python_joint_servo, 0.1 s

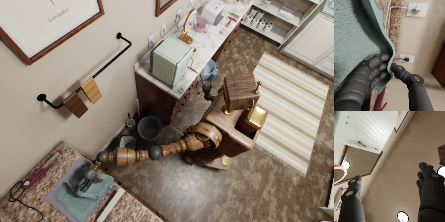R joints -40 16 136 13 58 -47, 314 -254 932, 44 9 90, -75 59 31, 126, tips 0 -75 145, 23 74 147, 0 74 147, -23 74 147. L joints 61 48 34 -46 -56 -113, 547 957 925, -1 98 -18, 0 18 98, 3, tips 0 10 144, 23 -8 147, 0 -11 147, -23 -8 147. Torso joints 495. Camera 197 712 2105, 16 -40 -90, -82 -56 10
right.servo_j([-0.691, 0.286, 2.376, 0.225, 1.020, -0.815])
right.gripper.move(0.126)
right.move_thumb(0.000, -0.075, 0.145)
right.move_index(0.023, 0.074, 0.147)
right.move_middle(0.000, 0.074, 0.147)
right.move_ring(-0.023, 0.074, 0.147)
left.servo_j([1.064, 0.841, 0.595, -0.810, -0.979, -1.976])
left.gripper.move(0.003)
left.move_thumb(0.000, 0.010, 0.144)
left.move_index(0.023, -0.008, 0.147)
left.move_middle(0.000, -0.011, 0.147)
left.move_ring(-0.023, -0.008, 0.147)
torso.move(0.495)

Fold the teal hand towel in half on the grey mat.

right.servo_j([-0.692, 0.285, 2.376, 0.224, 1.020, -0.815])
left.servo_j([1.084, 0.859, 0.553, -0.799, -0.910, -1.987])
left.gripper.move(0.000)
left.move_thumb(0.000, 0.009, 0.144)
left.move_middle(0.000, -0.009, 0.146)
